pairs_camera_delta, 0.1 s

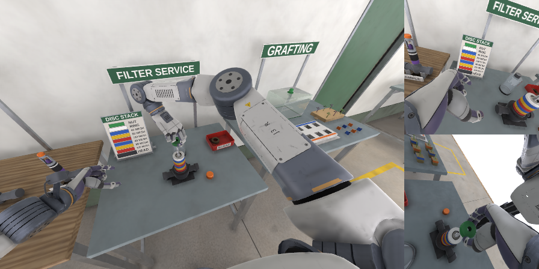R -111 26 572, 0 76 65, 82 37 -43, 34, tips 16 22 124, 24 72 125, 6 71 125, -10 43 56, -22 42 51. L -338 157 516, 59 17 79, 63 51 -58, 49, tips 15 -3 124, 15 -90 126, 6 -43 74, -10 -40 66, -21 -39 60. Base. Camera 649, 0 -76 -65

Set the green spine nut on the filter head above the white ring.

R: position x=+0 y=+5 z=+2 rotation rx=+0.0 ry=+0.0 rz=+0.1 grip=-15 thumb thumb_x=+1 thumb_y=+16 thumb_z=-4 index index_x=-1 index_y=-10 index_z=-2 middle middle_x=+0 middle_y=-5 middle_z=-1 ring ring_x=+0 ring_y=-1 ring_z=+0 little little_x=+1 little_y=-1 little_z=+1 | L: position x=+0 y=+0 z=+0 grip=-1 thumb thumb_x=+0 thumb_y=+0 thumb_z=+0 middle middle_x=+0 middle_y=+1 middle_z=-1 ring ring_x=+0 ring_y=+0 ring_z=+0 little little_x=+0 little_y=+0 little_z=+0 | base forward=+0 left=+0 turn_left=+0.0
